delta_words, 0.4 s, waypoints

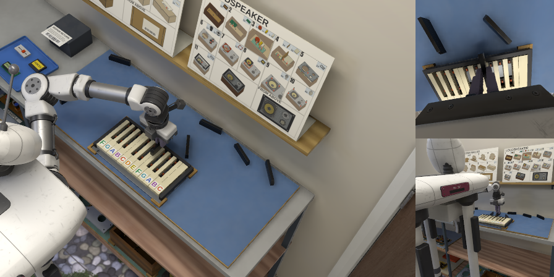R -44 1394 982, 7 99 9, 78 0 -63, 9. Base. Camera 1480, 6 81 58, 100 -7 0

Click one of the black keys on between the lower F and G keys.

R left 105 down 3 away 54 cw 1 tipleft 1 close 9 B500500500
